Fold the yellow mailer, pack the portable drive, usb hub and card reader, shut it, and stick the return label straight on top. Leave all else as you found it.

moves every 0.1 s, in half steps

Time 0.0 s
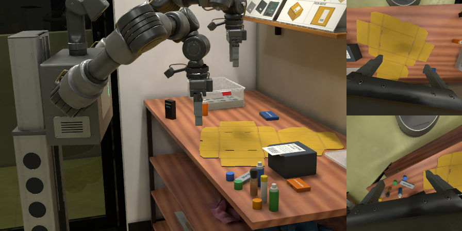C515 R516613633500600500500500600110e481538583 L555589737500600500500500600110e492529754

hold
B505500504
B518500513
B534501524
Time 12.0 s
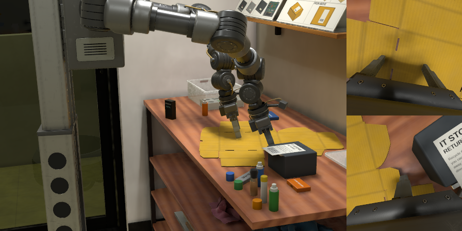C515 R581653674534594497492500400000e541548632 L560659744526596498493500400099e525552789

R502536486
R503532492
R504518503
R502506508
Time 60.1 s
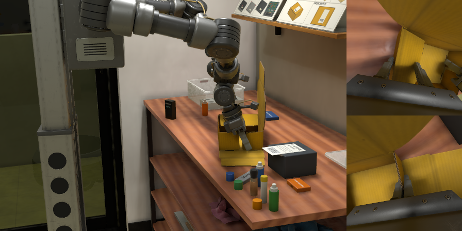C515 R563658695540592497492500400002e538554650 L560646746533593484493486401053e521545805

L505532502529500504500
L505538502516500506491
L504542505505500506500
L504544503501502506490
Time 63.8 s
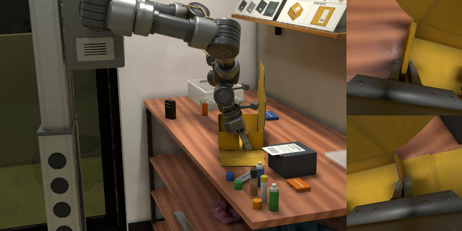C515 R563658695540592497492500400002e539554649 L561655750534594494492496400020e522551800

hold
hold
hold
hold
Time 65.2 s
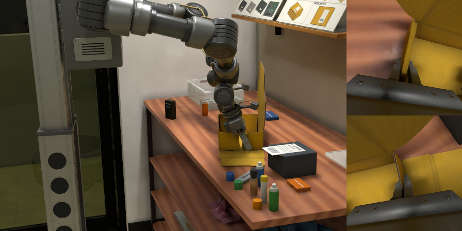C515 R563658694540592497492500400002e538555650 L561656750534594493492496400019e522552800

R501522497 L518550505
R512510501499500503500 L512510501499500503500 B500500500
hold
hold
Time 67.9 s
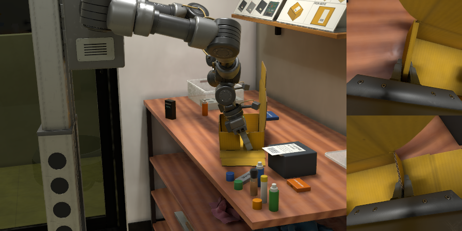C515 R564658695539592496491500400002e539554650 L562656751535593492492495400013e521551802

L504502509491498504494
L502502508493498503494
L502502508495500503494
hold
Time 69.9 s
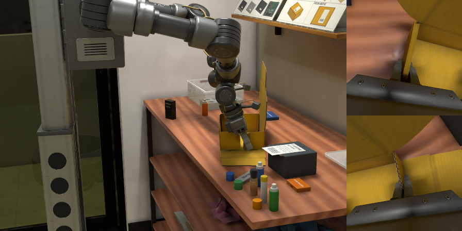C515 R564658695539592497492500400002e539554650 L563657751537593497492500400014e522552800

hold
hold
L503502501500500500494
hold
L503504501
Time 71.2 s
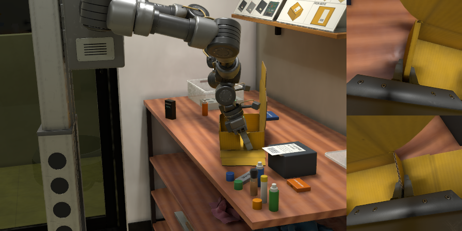C515 R564658695539592497492500400002e539554650 L563657752537593497492500400009e522553800

L501524497
L501528497
L502528499
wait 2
R504504500
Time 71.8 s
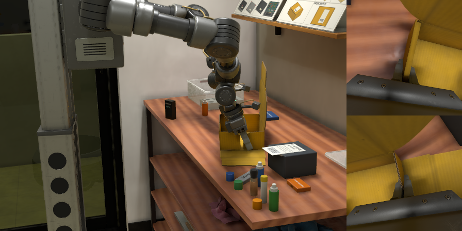C515 R564658695539592497492500400002e539554650 L563657752538593497492500400009e522553799

hold
hold
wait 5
R504504500500500500538 L504522500500502500500
R503500501 L505516502500502500495
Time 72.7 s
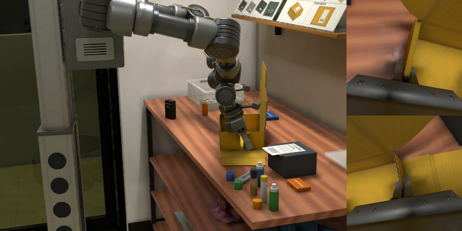C515 R564658695539592497492500400002e539554650 L563657752538593497492500400009e522553799

R498484501 L507512501500502500495
R492460502 L507508501500500500495
R483430501
R475408499 L505506502
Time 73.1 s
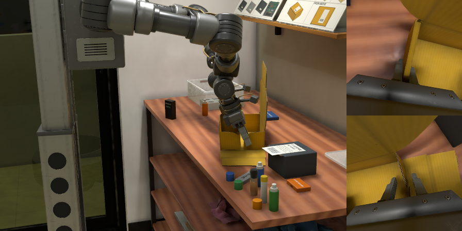C515 R562650695539592497492500400040e540549648 L563657752537593497492500400009e522553800

R473398489 L504504500
R473408475502500499460e511424473 L504502503
R485450459512500501500e507456430 L504502514
R493492443525500501500 L504502527502500499500
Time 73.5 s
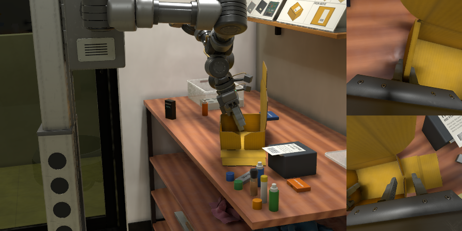C515 R557633691540592500492503400038e542536641 L564657752537593497491500400009e521553800

R497522437532502502500 L504502542
R497528437534502502500 L504502551
R497530442536500501500 L503502549
R496534444536500501500 L503502543500500500500
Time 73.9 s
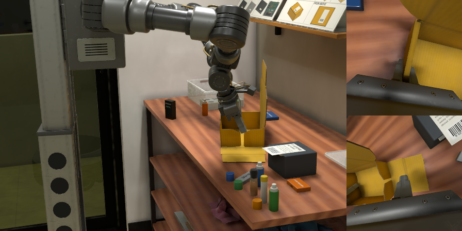C515 R557638678538590521491526404000e537543609 L565657761537593497491500400009e519552807

R496538449536500501500 L503502525497500499500
R494544450536500501500 L503504512494500501500
R496548453536500501500 L502504504489500501500
R497550461533498500500 L501504502487500502500
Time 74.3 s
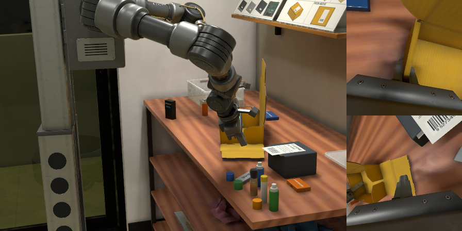C515 R556646668537583542490548413000e523554585 L565657764537593493491497400009e517551811

R499552479523498498500 L501504502487500502500
R499548494e483534497 L501504502489500501500
R499532503
L500504500
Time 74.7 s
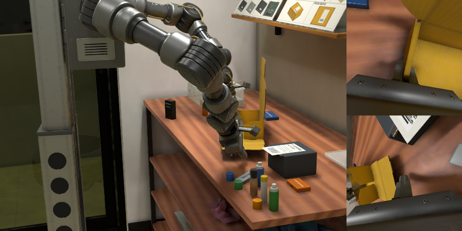C515 R555655665538578550492557418000e518561582 L565657765537592487491490401009e515552814

R500504513
R503500525
R505500533
R505496533
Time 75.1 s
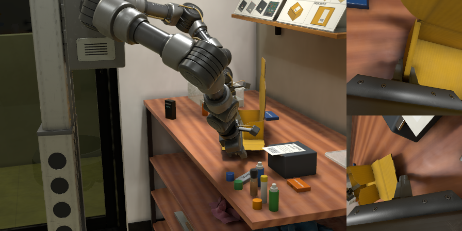C515 R556655670538578551492557418000e519562585 L565657765537592488491490401009e515552814

R503478530509500500500 L499504498502500499500
R504454527517500499500 L501504497508498498500
R505450529515500499500 L498504492510500498500
R504460527508500498500 L501504493510500498500
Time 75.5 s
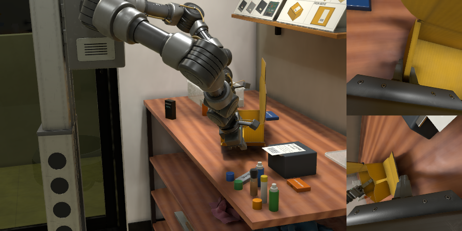C515 R556648674538574556491563423000e519561584 L565657765537593493492496400009e516551812

R504476531e515490513 L499504494508500498500
R506486535502500499510 L500504496506500499500
R504496542501500502509 L500508496
R505498544501500502519 L500510496
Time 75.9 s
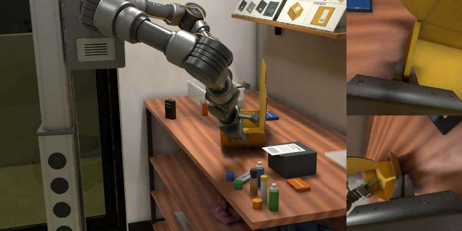C515 R557645680538573557491564424007e522560587 L565657765538593498492501400009e518551809

R506494555502500499500
R509490556502500499515
R508484554
R509480551502500499513
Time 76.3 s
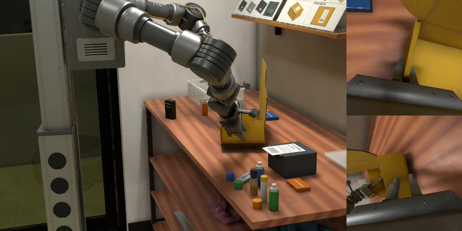C515 R558643691538572558491565424026e526561595 L565657765537593498492501400009e518551809

R508482549500500500500
R508484549498500501515e527488547
R508486549494500501500
R508490549489500501503
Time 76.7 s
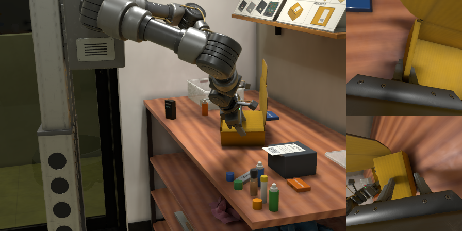C515 R559639701538573557491564424053e531559604 L565657765537593498492501400009e518551809

R507496548487500502500
R507502543487500502500
R504502527492500502500
hold
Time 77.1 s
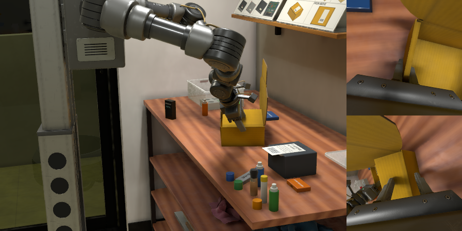C515 R560638709538577551491558419055e536557615 L565657765537593498492501400009e518551809

hold
R499516516487498500505
R498530529471496500503
R501534530459496502500
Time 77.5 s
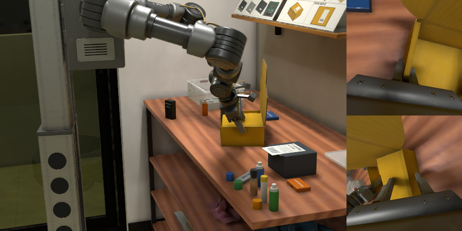C515 R560641711537582544492550414059e538557623 L565657765537593498491501400009e518551809

R506526522453498503496
R505520511453500503500
R504518503458500504500e500478617
R504524500464500504500e493490601
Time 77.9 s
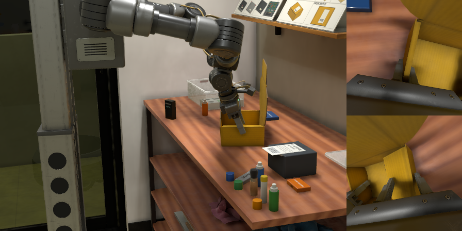C515 R560645714535592518493522403055e539552647 L565657765537593498492501400009e518551809

R503526496468500502493
R500526496477502502500
R500532496486500502492
R500536496494500501500
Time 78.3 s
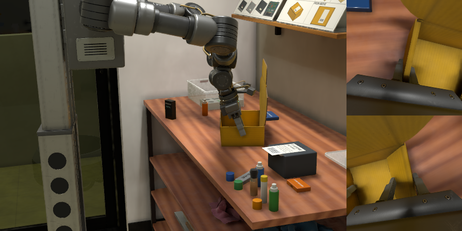C515 R560649713535594501492504400044e537553660 L565657765537593498492501400009e518551808

R500538496498500501492
R501530493
R500526496503500501490
R501520493503500501489
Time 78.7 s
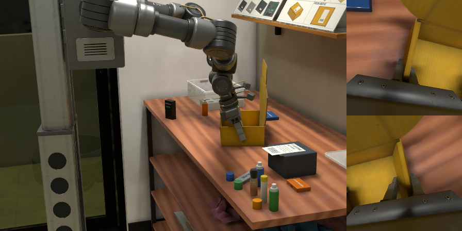C515 R560654711535594499492502400030e536556660 L565657765537593498492501400009e518552808

R500516496503498501490
R501514493501498502490
R501514488498500501490
R500516487497500499490
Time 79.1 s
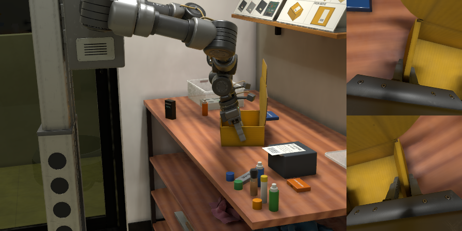C515 R560654711535594500492503400025e537556659 L565658765537593498492501400009e518552808

R502516486496500497500
R502522486494500496500
R504526485
hold
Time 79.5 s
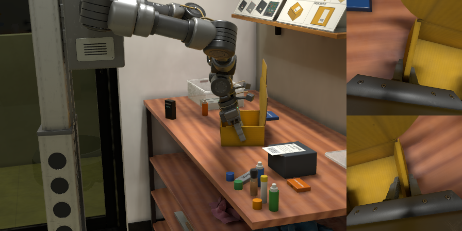C515 R560654711537593501492504400025e537556658 L565658765537593498492501400009e518552808

R504528485493500499500
hold
hold
hold
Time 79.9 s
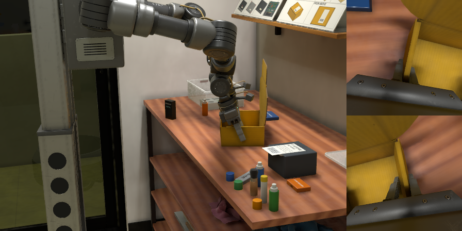C515 R560654711537593500492504400024e536556658 L565658765537593498492501400009e518552808

R504514489494500501510
R504502494
R502498490
R501492493497500499484
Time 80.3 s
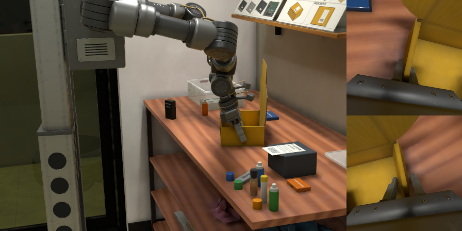C515 R560654709537593499492502400035e536556659 L565658765537593498492501400009e518551809

R498494492
R500496491498500501480
hold
R502504490
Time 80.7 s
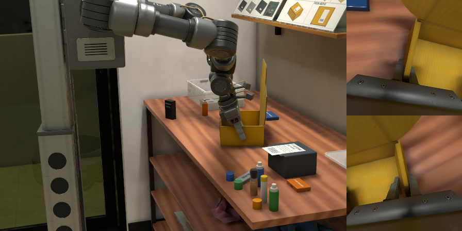C515 R560653710537593499492502400024e537555658 L565658764536593496491500400009e518551809

R502512490
R502518490
R503522492
R501526493
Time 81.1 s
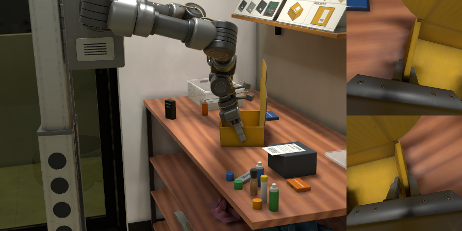C515 R560654709537593500492503400023e537556658 L565658764537593497491500400009e518552808

R501528493
R501530493
L502510504501500497500
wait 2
R501516497498500501500
R501504497502500499500
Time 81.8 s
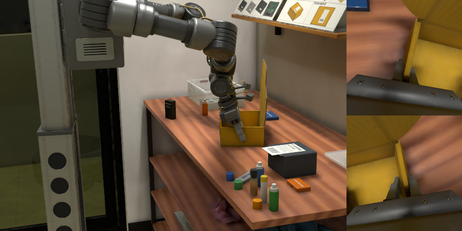C515 R560654709538593500492504400023e537556658 L565658764537593497491500400009e518552808

R501500497509500500500
R500500496517500499500
R500500496515500499490
R500500496507500501490
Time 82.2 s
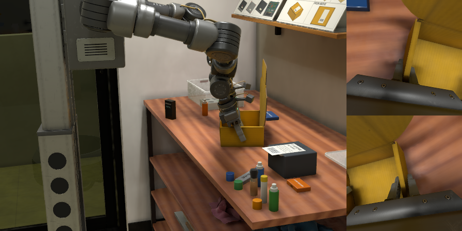C515 R560653709538592508492512401019e538556651 L565658764537593497491500400009e518552809

R501500497498500501491
R501500497496500500491
R501502497496500500491
hold
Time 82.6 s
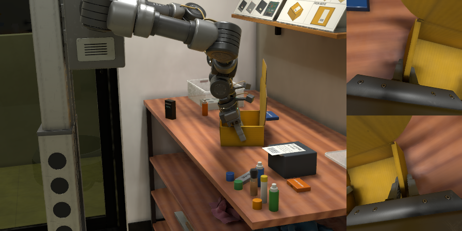C515 R560653709538592508492512401018e538556650 L565658764537593497491500400009e518552808

hold
hold
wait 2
R499504498481500502500
R500504500470500503500
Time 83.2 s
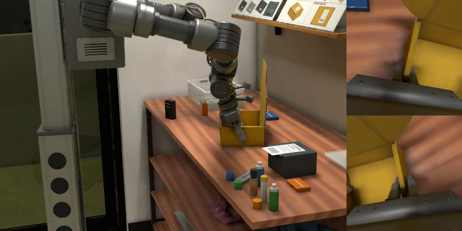C515 R560653709538592505492509401018e538556653 L565658764537593497491500400009e518552808

R500502500475500503500
hold
R501504497506498499500
R500504496516498497500
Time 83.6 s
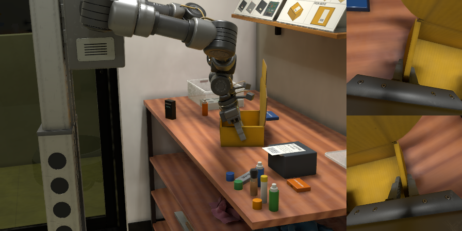C515 R560653709537593499491502400017e537556658 L565658764537593497491500400009e518552808

R500504496517498499492
R499504498507500501493
R499504498494500501493
R499504498486500502493
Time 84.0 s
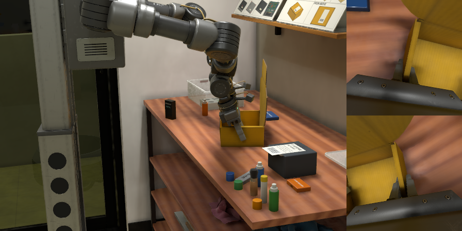C515 R560653708538592504492508401013e538556653 L565658764537593497491500400009e518552808

Re497494530
hold
hold
hold
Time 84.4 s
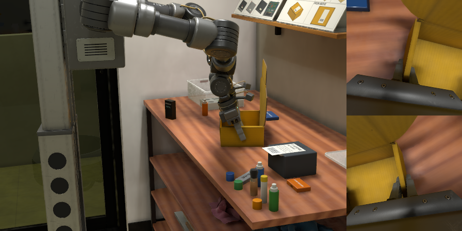C515 R560653708538593501491504400012e537555656 L565658764537593497491500400009e518552808

R499504498496498502500
hold
hold
R500502500496498502510
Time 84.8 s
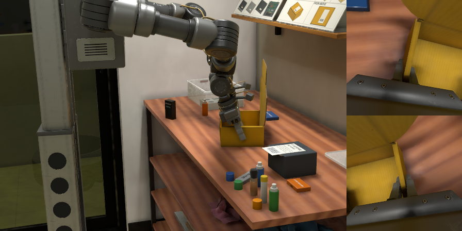C515 R560653708538593500492504400012e537555656 L565658764536593497491500400009e518552808

R500502500496498502503
R501504502496500500500
R501504502496500500500
R501510502
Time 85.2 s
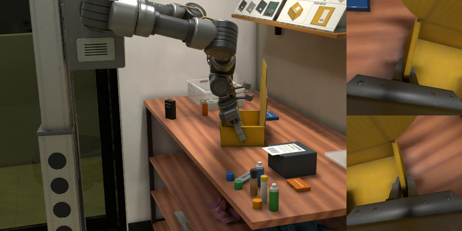C515 R560653708538593498492501400016e537555658 L565658764537593497491500400009e518552808

R503518501496500502500
R502520499498500501500
R500516500500500500484
R501510497
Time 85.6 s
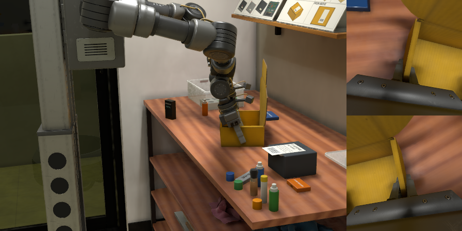C515 R560656708537593498492501400011e536557659 L565658764536593497491500400009e518552808

L501508502
R502510499504500500500
R501510497507500501500
R501510497503500501500
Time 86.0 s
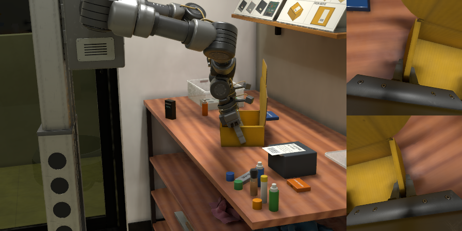C515 R560656708538593498491502400009e536557658 L565658764536593497491500400009e518552808

R501510497498498501500
hold
hold
R502516499
R502524499
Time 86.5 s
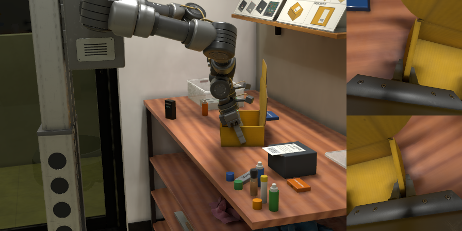C515 R560656708538593497492500400009e536557659 L565658764536593497491500400009e518552808

R501530497
R501536497
hold
R501536497
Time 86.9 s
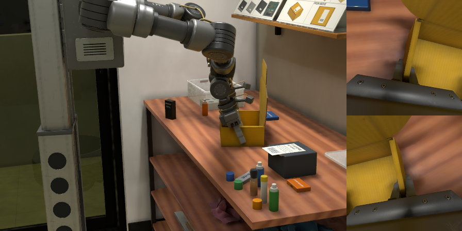C515 R560656708538593497492500400009e536558659 L565658764536593497492500400009e518552808

hold
hold
R500522500500500500500 L503506501501500497527
R500512500498500501500 L503502501
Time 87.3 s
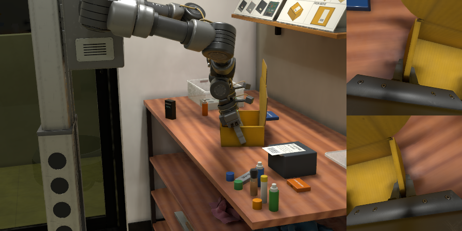C515 R560656708538593497492500400009e536558659 L565658764536593497492501400009e518552808

R501510502 L501486502
L498464501e502468510
L496436502
L493422503
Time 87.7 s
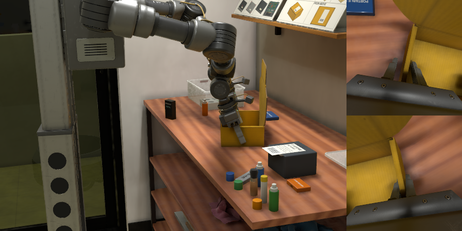C515 R560656708538593496492499400009e536558659 L564651765537593498492501400036e518546810

L493416508
L493422514498500501491
L506450522485502505500
L523478529470502507484
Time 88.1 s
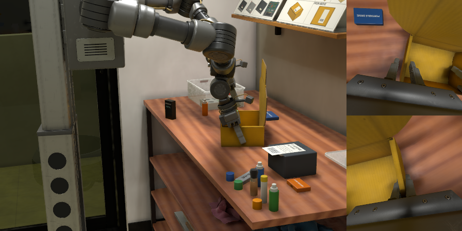C515 R560656708538593497492500400009e536558660 L563635767537593494491497400027e515536818

L532496534464502508500
L533496533462502509491
L533496533462502509500
L534496530461502507496
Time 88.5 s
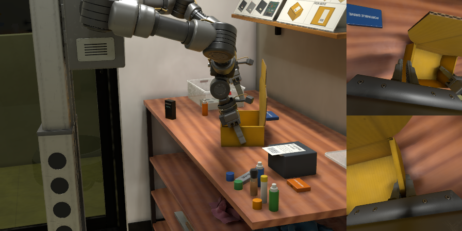C515 R560656708538593496492499400009e536558659 L569634774531590470491471405010e507538829

L533498528463502506500
L535496528463502506495
L536498520464502508500
L540502510461502507500
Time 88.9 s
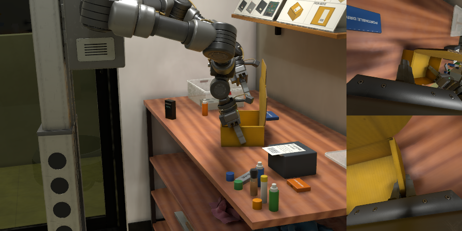C515 R560656708538593496492499400009e536558659 L576633779526581447492447416000e504544831

L542504500461502507500
L542506496462502509500
L544506490464502508500
L541506483466502507500
